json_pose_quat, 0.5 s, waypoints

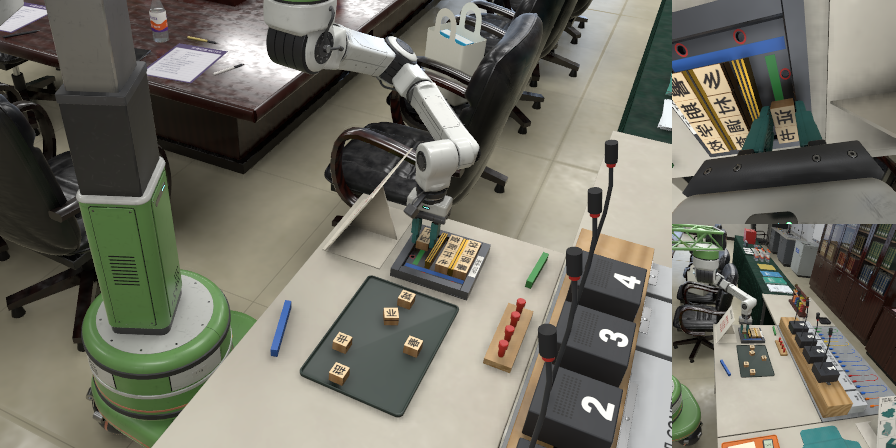R 626 -38 37, -1 0 -100, -92 40 0, 33. Base. Camera 429 -1313 1042, -1 80 -61, 100 3 3
{"arm": {"position": [0.626, -0.038, 0.037], "rotation": [0.003, 0.549, -0.836, 0.001], "gripper": 0.033}, "base": [0.000, 0.000, 0.000]}

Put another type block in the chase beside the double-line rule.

{"arm": {"position": [0.620, -0.055, 0.077]}}
